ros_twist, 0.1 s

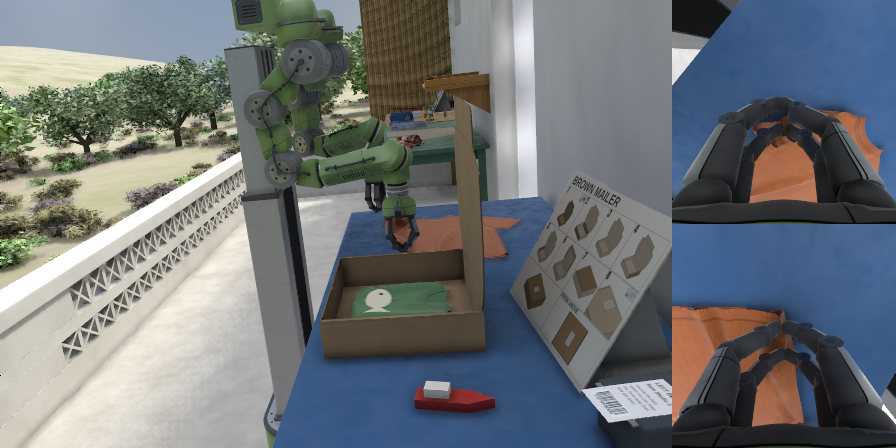R 287 -212 39, 0 0 -100, -100 0 0, 0, tips 18 -9 147, 18 5 148, -18 5 147, -18 -4 147. L 219 92 78, 0 0 -100, 64 77 0, 0, tips 19 0 146, 18 -9 147, -18 -7 148, -18 8 148. Base. Camera 337 -1742 544, -14 95 -26, 99 12 -12

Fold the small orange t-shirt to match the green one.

right_twist: {linear: {x: -0.043, y: 0.001, z: -0.032}, angular: {x: 0.00, y: 0.00, z: 0.00}}
right_gripper: {position: 0.000}
right_thumb: {thumb_x: 0.000, thumb_y: 0.000, thumb_z: 0.000}
right_index: {index_x: 0.000, index_y: 0.000, index_z: 0.000}
right_middle: {middle_x: 0.000, middle_y: 0.000, middle_z: 0.000}
right_ring: {ring_x: 0.000, ring_y: 0.000, ring_z: 0.000}
left_twist: {linear: {x: -0.052, y: -0.002, z: -0.060}, angular: {x: 0.00, y: 0.00, z: 0.00}}
left_gripper: {position: 0.000}
left_thumb: {thumb_x: 0.000, thumb_y: 0.000, thumb_z: 0.000}
left_index: {index_x: 0.000, index_y: 0.000, index_z: 0.000}
left_middle: {middle_x: 0.000, middle_y: 0.000, middle_z: 0.000}
left_ring: {ring_x: 0.000, ring_y: 0.000, ring_z: 0.000}
cmd_vel: {linear: {x: 0.000, y: 0.000}, angular: {z: 0.00}}
